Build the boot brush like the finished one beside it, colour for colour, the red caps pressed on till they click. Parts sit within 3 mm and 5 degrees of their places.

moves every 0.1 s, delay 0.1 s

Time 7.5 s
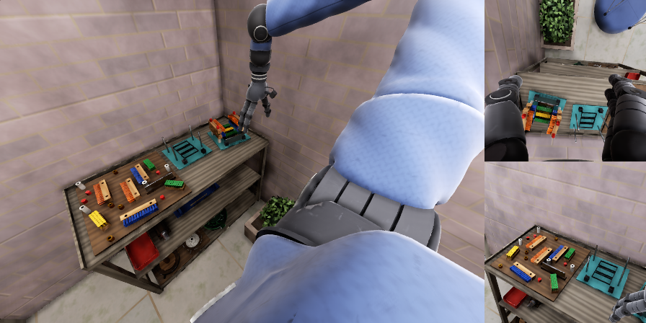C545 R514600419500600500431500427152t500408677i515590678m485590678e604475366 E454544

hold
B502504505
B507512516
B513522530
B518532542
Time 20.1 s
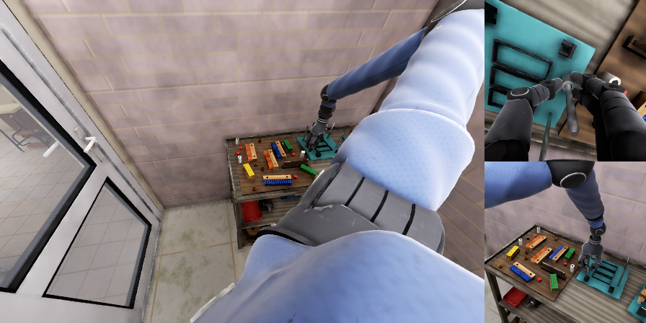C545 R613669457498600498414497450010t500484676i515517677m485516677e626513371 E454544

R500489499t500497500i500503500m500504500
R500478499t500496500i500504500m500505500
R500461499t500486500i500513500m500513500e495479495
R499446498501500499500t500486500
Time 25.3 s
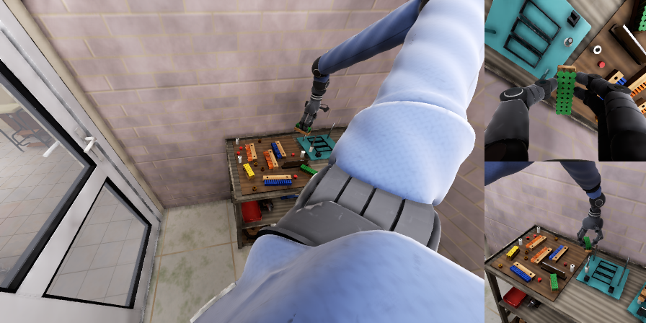C545 R602640471499600499434499425027t500476676i515526678m485525678e616498373 E454544

R537481516501468500500
R538491517500467499500
R540496518500467499500
R539505518501470500500
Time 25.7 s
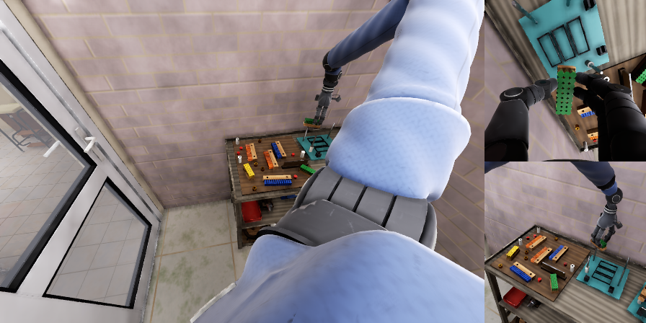C545 R618634480500600499477499403027t500476676i515526678m485525678e608493376 E454544

R537520516501475500500
R531536512501481500500
R522548508501488500500
R514548504502493500500
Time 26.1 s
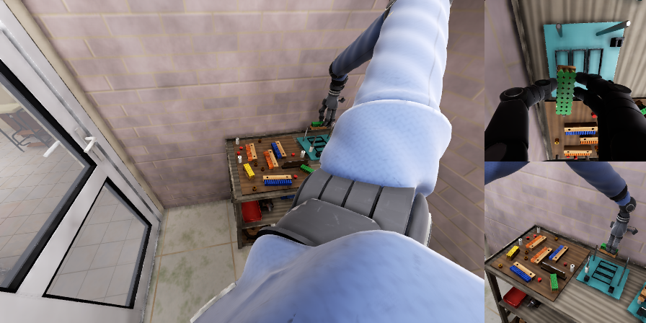C545 R632645487500600499511499401027t500476676i515526678m485525678e604503384 E454544

R510542502502496500500
R507529500501498499500
R504518499501499499500
R500508499501499500500
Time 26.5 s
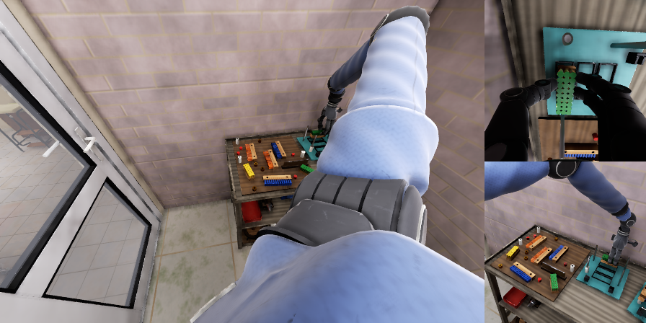C545 R636661488500600499517499401027t500476676i515526678m485525678e604517388 E454544

R500503498
hold
R499498498
hold
hold
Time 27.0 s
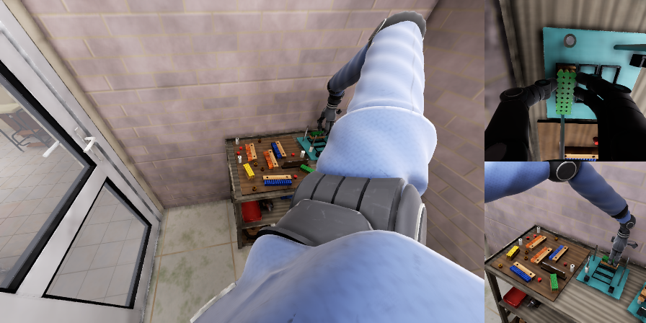C545 R636663489500600500518500402027t500476676i515526678m485525678e605519389 E454544

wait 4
R499497497
hold
hold
hold
R498500498501498501500
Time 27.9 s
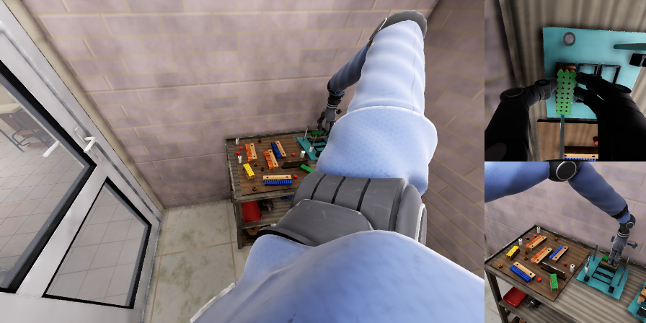C545 R636663488500600500518500402027t500476676i515526678m485525678e605519389 E454544

R496502498501497501500
R497503497
R499503498500499500500t500510497m500490497
R500504498
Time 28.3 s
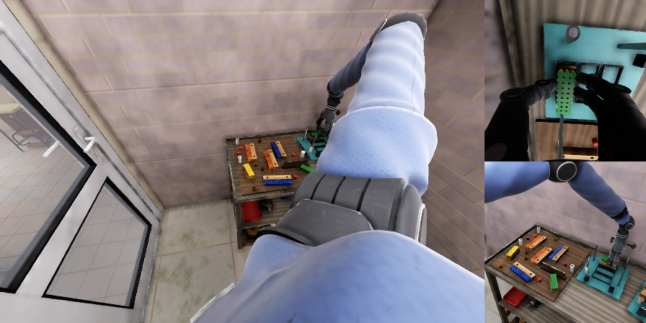C545 R635666488499600500521500402027t500476676i515526678m485525678e605520389 E454544

R500505498
R500505497
R500504498
hold
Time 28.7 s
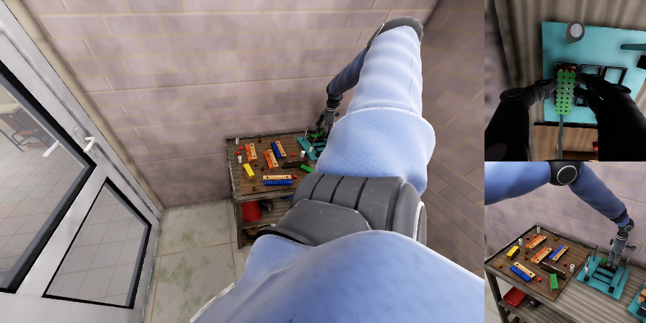C545 R636669488499600500521500402027t500476676i515525678m485525678e605522390 E454544

R499498498
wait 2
Rt500508498i500494499m500493498
R499497498t500503499i500498499m500498499
Rt500499500i500501500m500501500
R500496498t500498500i500502500m500502500
R500489498t500497500i500503500m500503500
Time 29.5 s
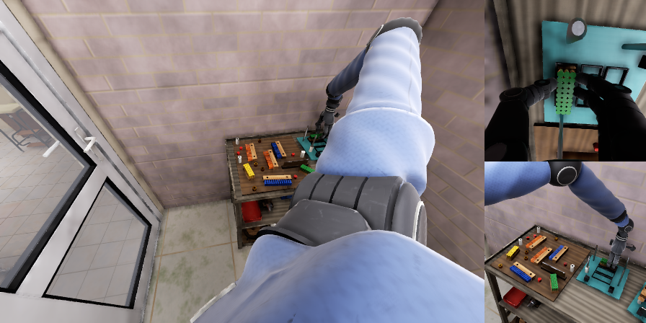C545 R636669488499600500521500402030t500474677i515527678m485526678e605522390 E454544

R498481496t500496500i500504500m500504500
R493473489500502500500t500494500i500505500m500505500e492480498
R490469480500503500500i500503500m500503500e488468496
R486466472500505500500m500502500e485459493
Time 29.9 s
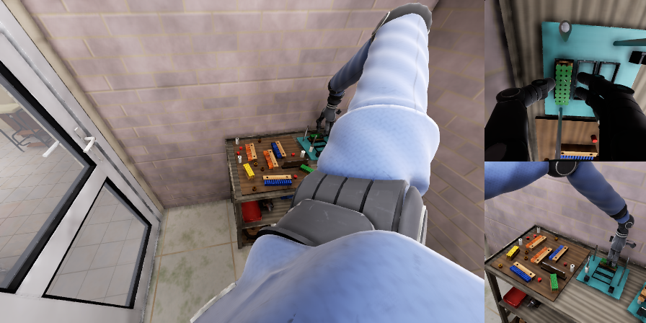C545 R634661486499600500519501402039t500469677i515531678m485530678e604516388 E454544

R481467463500509500500e485455489
R478469456500512500500e491456484
R476469453499514500500
R475470451499516501500
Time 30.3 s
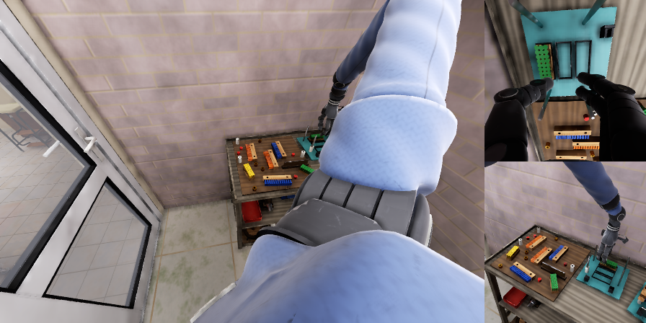C545 R625646468500600502502502400042t500467677i515532678m485531678e599487377 E454544

R472479447499519501500
R470490444499521501500
R470504444499522500500
R470515444499522500500e514497486
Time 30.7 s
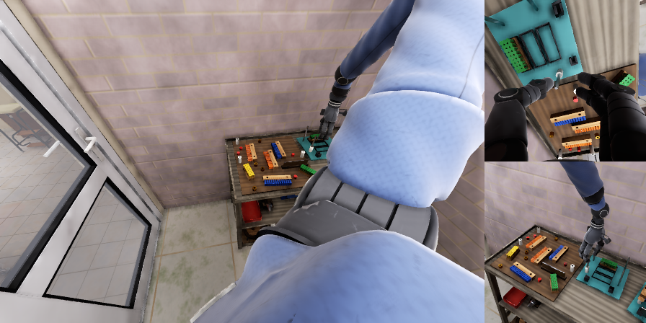C545 R615641448500600502476502403042t500467677i515532678m485532678e603475366 E454544

R471523445498520501500e514504492
R472525447498518501500
R472526447499517501500
R474525450500515500500
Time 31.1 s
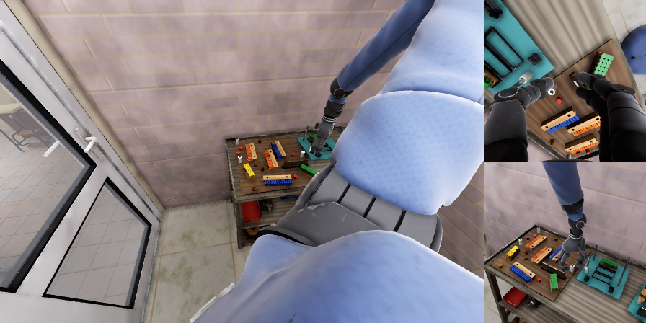C545 R603651425500600501449501414042t500467677i515532678m485532678e609472360 E454544

R478520456499511500500
R483515466499507500500
R488510478500504500500
R493506486500503501500
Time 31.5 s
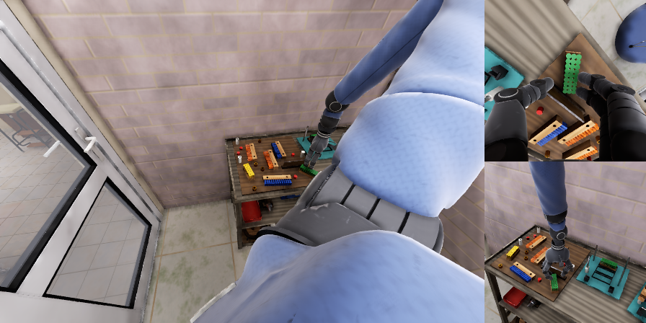C545 R594660408500600502436501423042t500467677i515532678m485532678e614476359 E454544

R497502493
hold
hold
hold
hold
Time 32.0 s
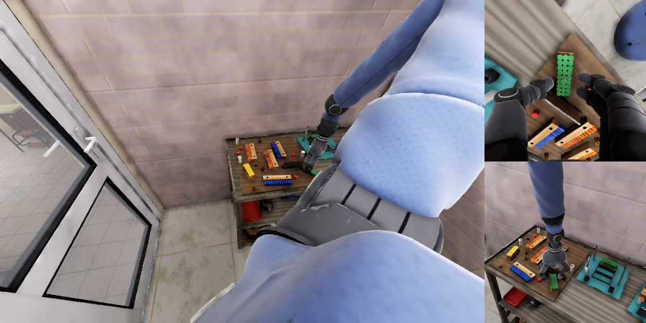C545 R593661407499600501435500424042t500467677i515532678m485532678e615477359 E454544

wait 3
R501499499
hold
hold
R500499498
R501504498e499508508
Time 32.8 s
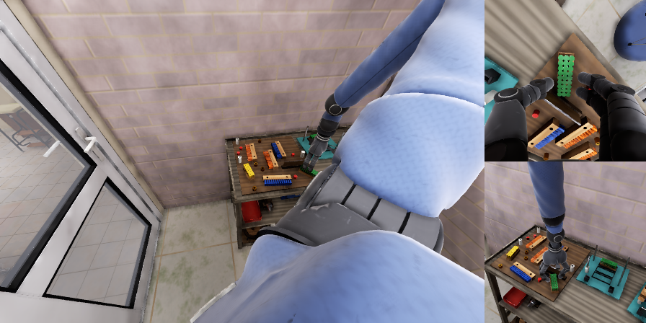C545 R593662407499600501435500424042t500467677i515532678m485532678e615477359 E454544

R502511498499500499500
R501515499
R500517499
R500513499
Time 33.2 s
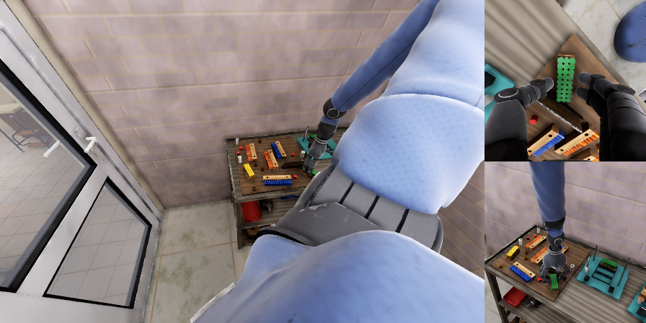C545 R594667407500600500435500424042t500467677i515532678m485532678e615480362 E454544

R500508499
R500503498
hold
hold
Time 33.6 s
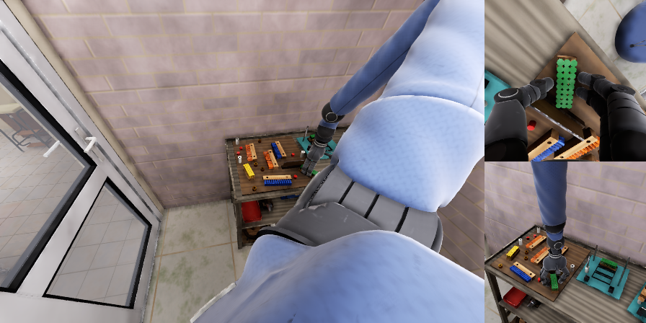C545 R594671407500600500435500424042t500467677i515532678m485532678e616484364 E454544

hold
Rt500505500i500496500m500496500
Ri500495500m500495500
Rt500505500m500495500
Rt500505500i500495500m500495500
Rt500505500i500495500m500495500
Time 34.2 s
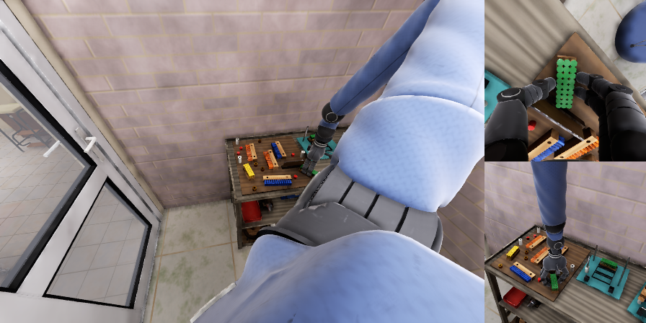C545 R594671407500600500435500424033t500472677i515528678m485528678e616484364 E454544

Rt500505500m500495500
Rt500503499i500499499m500498499
Rt500507497i500496498m500495498
Rt500511495i500493497m500492497
Rt500512495i500491497m500491497
Rt500511496i500491498m500491497
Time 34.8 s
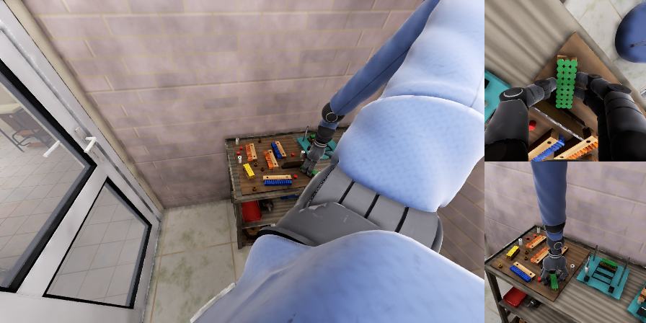C545 R594671407500600500435500424028t500475676i515525678m485525678e616484364 E454544

hold
R500497499
R500490499
R500481500
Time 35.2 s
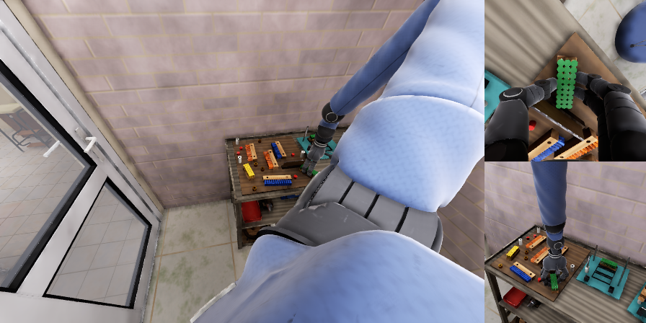C545 R594671407500600500435500424027t500476676i515525678m485525678e616484364 E454544

R502467502
R506457507500498500500
R518459521500492500500
R529469536500485501500e490490498
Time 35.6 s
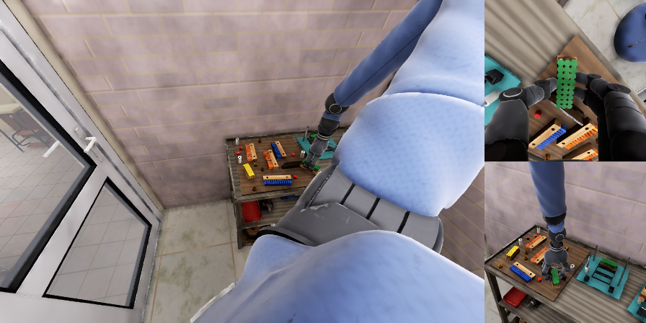C545 R595659408500600500436501423027t500476676i515525678m485525678e613474358 E454544

R536475546500480501500e489497507
R537478546500477500500e489501511
R537476546501475500500e488503513
R536476545501473500500e487506516
